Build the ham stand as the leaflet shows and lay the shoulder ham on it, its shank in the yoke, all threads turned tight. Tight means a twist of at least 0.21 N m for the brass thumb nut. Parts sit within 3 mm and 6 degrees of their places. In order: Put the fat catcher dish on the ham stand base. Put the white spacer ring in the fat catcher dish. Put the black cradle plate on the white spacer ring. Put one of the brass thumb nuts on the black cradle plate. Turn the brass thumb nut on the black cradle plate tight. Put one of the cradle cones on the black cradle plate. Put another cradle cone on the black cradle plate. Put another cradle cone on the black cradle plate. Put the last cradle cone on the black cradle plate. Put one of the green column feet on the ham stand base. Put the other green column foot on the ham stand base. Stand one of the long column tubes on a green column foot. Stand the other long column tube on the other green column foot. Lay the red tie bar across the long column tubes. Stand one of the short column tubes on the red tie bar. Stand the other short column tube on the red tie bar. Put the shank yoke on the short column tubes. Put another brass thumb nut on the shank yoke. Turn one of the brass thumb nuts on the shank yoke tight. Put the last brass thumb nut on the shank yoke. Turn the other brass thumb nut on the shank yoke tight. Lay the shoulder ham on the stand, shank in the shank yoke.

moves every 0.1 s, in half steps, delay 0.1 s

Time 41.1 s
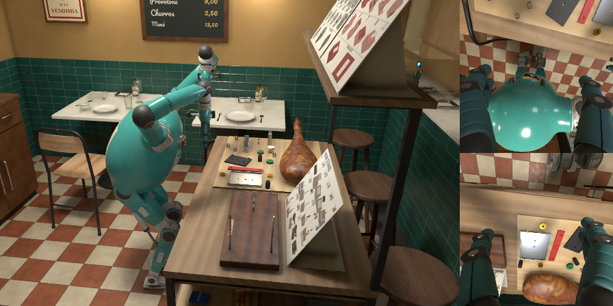C525 R471669648500600501495499600126t500425646i512574647m488574647e414627602 L469642719500600500505500400126t500575645i512426647m488426647e469614786

hold
R500494500e511506491 L498494500
R498480500e523510479 L496480500500500498500e508494492
R498464500500500498500e525498477 L496462500e511486489
R498450500e515478485 L496450500e505474486
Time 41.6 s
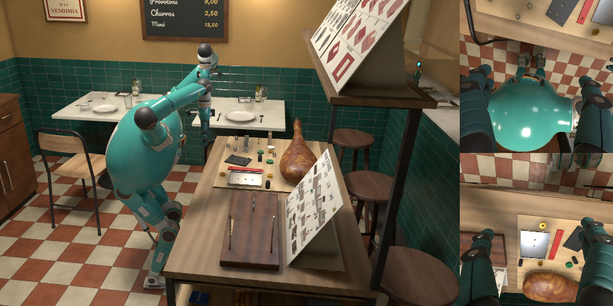C525 R470665648501600501494500600126t500425646i512574647m488574647e418627599 L468638719501600500505500400126t500575645i512426647m488426647e470612785

R496444500500500498500e502460496 L494444500500500498500e497464488
R496450500e492450502 L496450500e492462492
R498456500e486444505 L496456500e490462495
R500460500e482440507 L500462500e490464499
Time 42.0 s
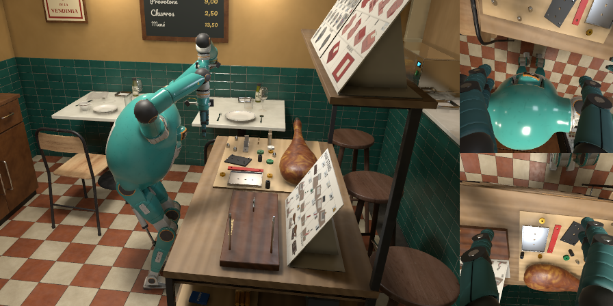C525 R470654648501600501494500600126t500425646i512574647m488574647e417617599 L467626719502600500505500400126t500575645i512426647m488426647e468604783

R500458500500500498500e477434511 L500460500e486462499
R500460500e473428515 L500462500e482462499
R502470500500500500500e475424521 L504470500e480464503
R506484500500500504500e481432523 L510484501500500502500e482474505
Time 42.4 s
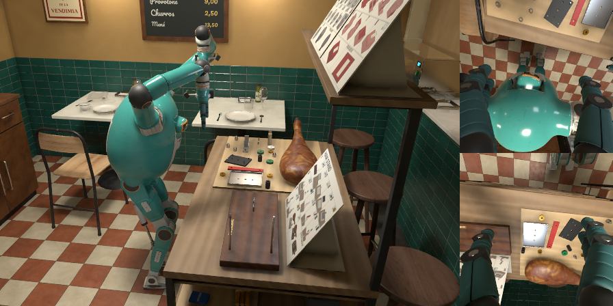C525 R470645648502600500495500600126t500425646i512574647m488574647e411602603 L467618719502600500505500400126t500575645i512426647m488426647e464596783

R508502500500500504500e497466514 L514502501500500504500e494494504
R508508500e508496502 L512508501500500504500
hold
L496494498
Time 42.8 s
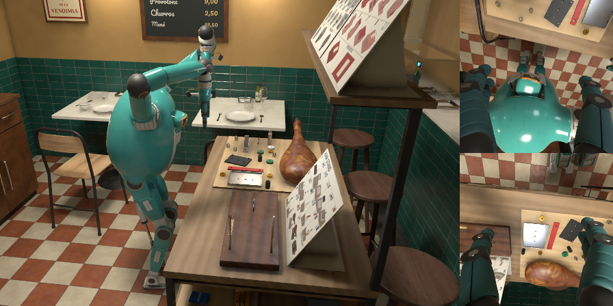C525 R471646648499600500495500600126t500425646i512574647m488574647e411597605 L470619719500600500505500400126t500575645i512426647m488426647e464596784

hold
R496498500500500500500
Lt500505497i500495497m500495497
Lt500515491i500485492m500485492
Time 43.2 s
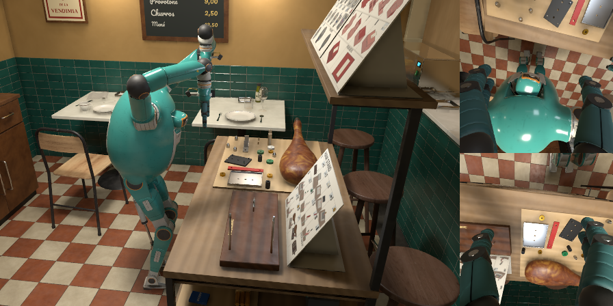C525 R471646648500600500495500600126t500425646i512574647m488574647e411597604 L469619719500600500505500400126t500576645i512425646m488425646e464596784

Lt500523484i500477486m500477486
Lt500521483i500477485m500477485
Lt500514488
Li500492494m500492494
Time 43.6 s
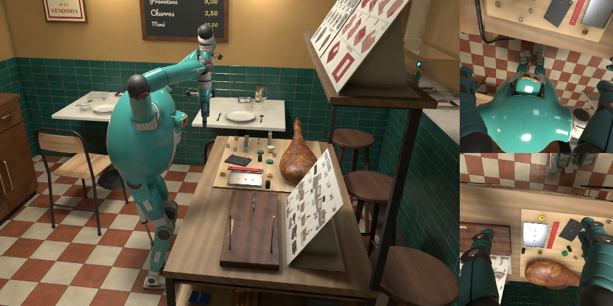C525 R471646648500600500495500600126t500425646i512574647m488574647e411597604 L469618719500600500505500400126t500600628i512401631m488401631e464595784

hold
hold
L503510522500496500500t500495504i500506503m500506503e492490528
L507522546500494500500t500488510i500514508m500514508e485486563
L512538573500490500500t500488510i500512507m500512507e475484591
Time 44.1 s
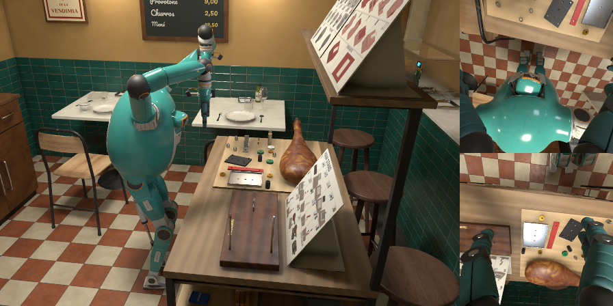C525 R471646648500600500495500600126t500425646i512574647m488574647e411598604 L469620722500600500507500400126t500600628i512401631m488401631e462594790

L513552589500488500500t500488510i500512508m500512508e468490606
L515562597500486500500t500488508i500512508m500512508e466502612
L517568599500484500500t500488508i500512508m500512508e474524607
L517570599500486500500t500492504i500506503m500506503e479538599
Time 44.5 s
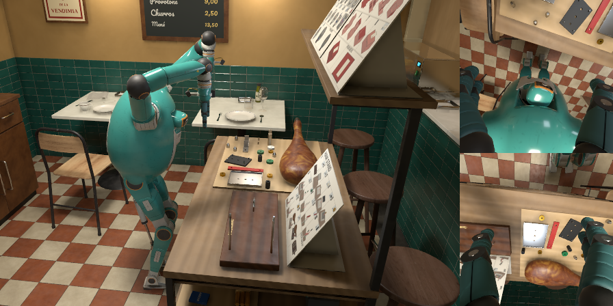C525 R471646648500600500495500600126t500425646i512574647m488574647e411598604 L472632741500600500516500401126t500584640i512417641m488417641e456595813

L517572597500486500500t500499501i500502501m500502501
L517574595500486500500t500497501i500504502m500504502
L517576595500486500500t500484505i500514505m500514505
L515576593502488500500t500499500i500499500m500499500
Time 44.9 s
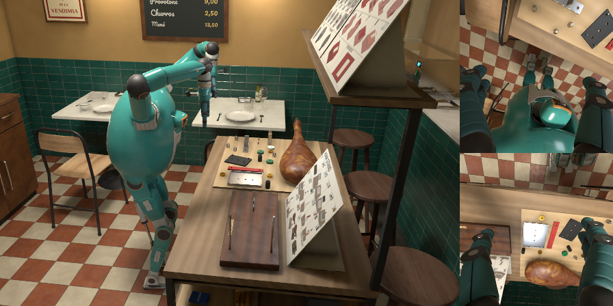C525 R471646648500600500495500600126t500425646i512574647m488574647e411597604 L475648762500600499527499404126t500578643i512423644m488423644e450606833

L515578593502488500500t500487505i500510504m500510504
L515580591500486500500t500507498i500495499m500495499
L515582589500486500500t500506498i500497499m500497499
L513580585500488498500
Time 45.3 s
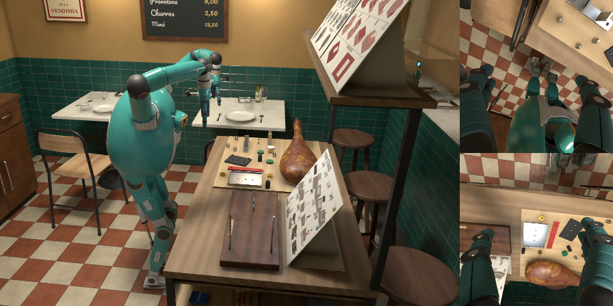C525 R471645648500600500495500600126t500425646i512574647m488574647e411597604 L478666782500600500536500407126t500572646i512427647m488427647e440616847

L512574577502490498500
R500500500 L509560559502492500500
L508542538500494500500
L505520518
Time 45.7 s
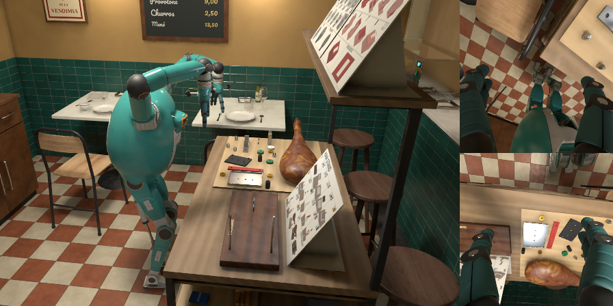C525 R471645648500600500495500600126t500425646i512574647m488574647e411597604 L480680797500600500542500409126t500578644i512423645m488423645e432622853

L502506506
hold
hold
B500498498
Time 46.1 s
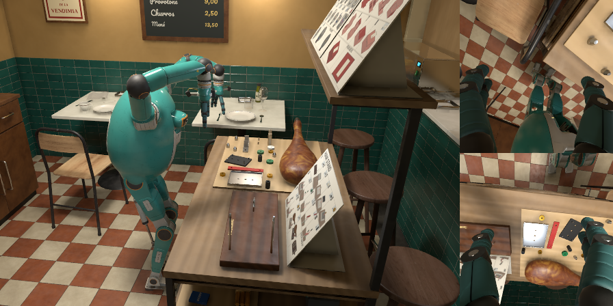C525 R471645648500600500495500600126t500425646i512574647m488574647e411597605 L481682798500600500543500410126t500578644i512423645m488423645e432622854

B500494494
B500487488
B501479481
B501473475
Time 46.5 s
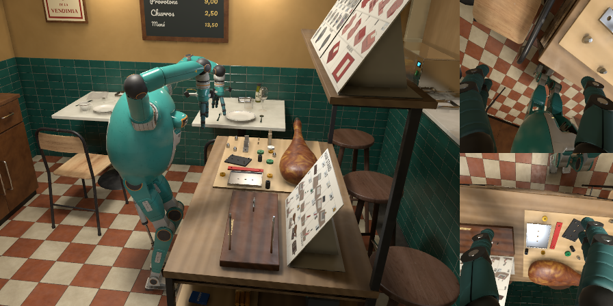C525 R468645641500600500498500600126t500425646i512574647m488574647e407597599 L483682791500600500540500408126t500578644i512423645m488423645e436622847

B500469471
B500467469
B500467468
B500467469
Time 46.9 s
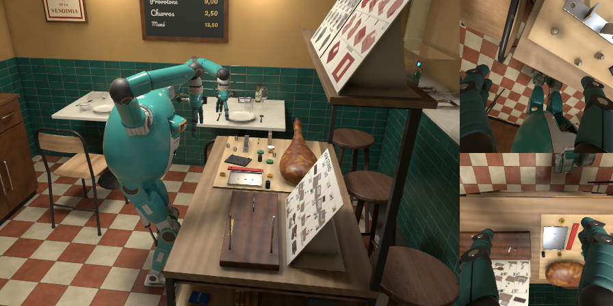C525 R461645620500600500507500600126t500425646i512574647m488574647e396597584 L489682767500600500531500405126t500578644i512423645m488423645e448622829

B501469471
B501473474
B500479479
B500485486
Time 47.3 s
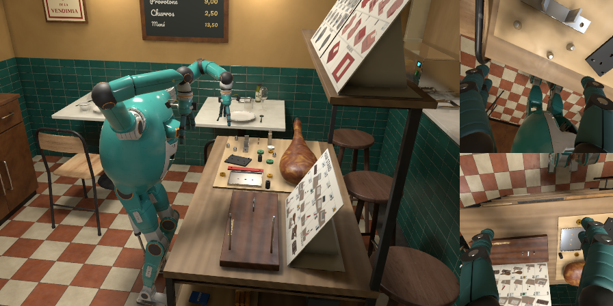C525 R453646603500600501515499599126t500425646i512574647m488574647e386597572 L493682747500600500524500403126t500578644i512423645m488423645e457622812

B500492493
B501496496
B502494493
B503487487
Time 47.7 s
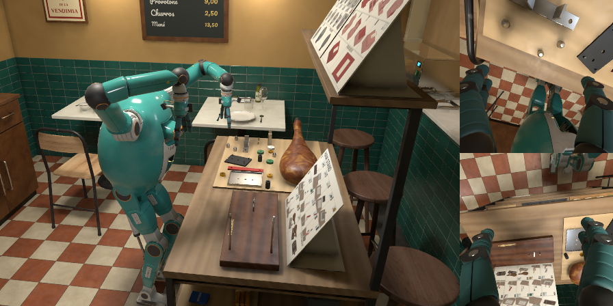C525 R451645600500600500517500599126t500425646i512574647m488574647e383597569 L494682743500600500522500402126t500578644i512423645m488423645e459622808

B505479480
B507473474
B508469470
B508466468
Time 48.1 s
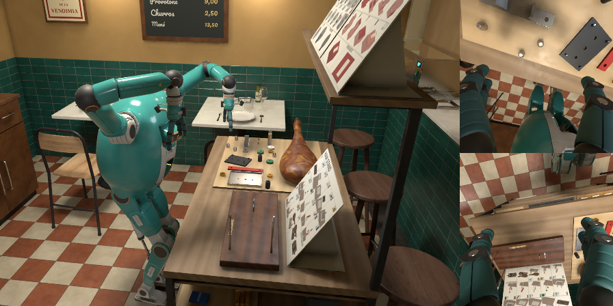C525 R445646584500600500524500597126t500425646i512574647m488574647e375597559 L498682724500600500515500401126t500578644i512423645m488423645e468622791

B507466467
B507467468
B507470470
B506474475
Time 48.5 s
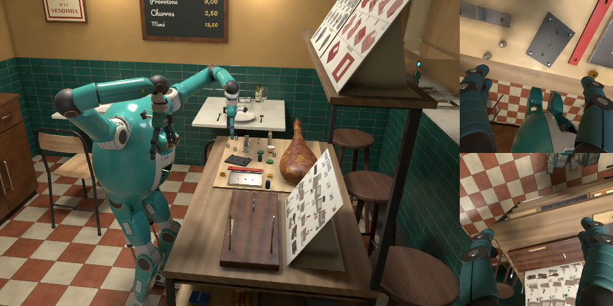C525 R435646564500600501533499594126t500425646i512574647m488574647e363597547 L501682699500600500505500400126t500578644i512423645m488423645e477622769

B505481481
B503488488
B501494494
B502496495
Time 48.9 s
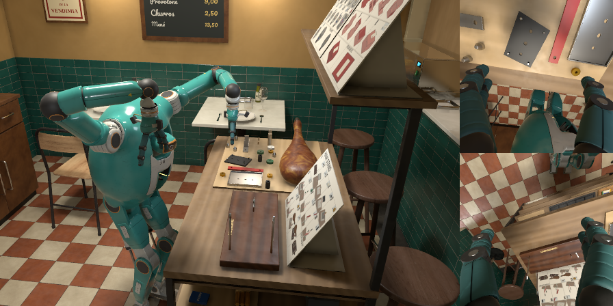C525 R430646556500600501537499593126t500425646i512574647m488574647e357597542 L502682688500600500501500400126t500578644i512423645m488423645e481622759

B505491490
B509483482
B512476475
B514470470
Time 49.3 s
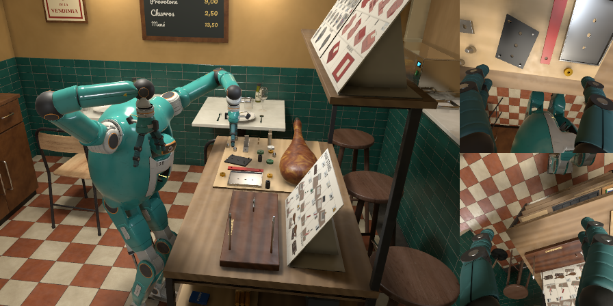C525 R426645548500600500542500591126t500425646i512574647m488574647e352597537 L504682676500600500496500400126t500578644i512423645m488423645e486622748

B515467467
B516466465
B515468466
B514471469
